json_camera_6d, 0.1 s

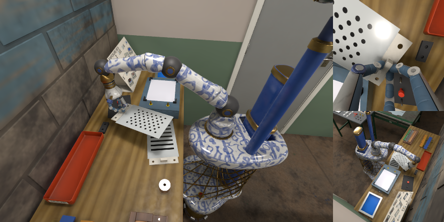R -259 -8 929, 17 78 60, -89 -14 43, 8, tips 0 -17 146, 4 8 142, -6 8 142. Base. Camera 1612, 3 -73 -68
{"arm": {"position": [-0.259, -0.008, 0.929], "rotation": [-0.423, 0.606, -0.673, -0.890, -0.140, 0.434], "gripper": 0.008, "thumb": [0.000, -0.017, 0.146], "index": [0.004, 0.008, 0.142], "middle": [-0.006, 0.008, 0.142]}, "base": [0.000, 0.000, 0.000]}

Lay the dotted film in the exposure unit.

{"arm": {"position": [-0.259, -0.015, 0.927], "rotation": [-0.269, 0.651, -0.710, -0.946, -0.039, 0.322], "gripper": 0.009, "thumb": [0.000, 0.007, 0.132], "index": [-0.014, -0.008, 0.126], "middle": [0.013, -0.008, 0.126]}, "base": [0.000, 0.000, 0.000]}
